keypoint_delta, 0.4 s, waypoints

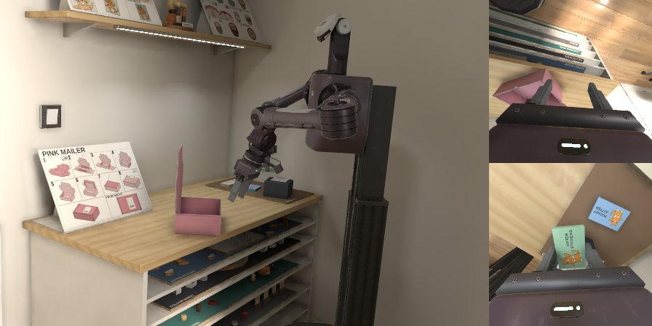R 133 434 2304, 3 100 -10, -11 10 99, 54. L 2 389 1553, -34 94 7, -38 -6 -92, 70. Base. Camera 569, 1 18 98, 100 -7 0

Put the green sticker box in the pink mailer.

R423503402464507524524495509 L500500499500500501500500501 B500500500
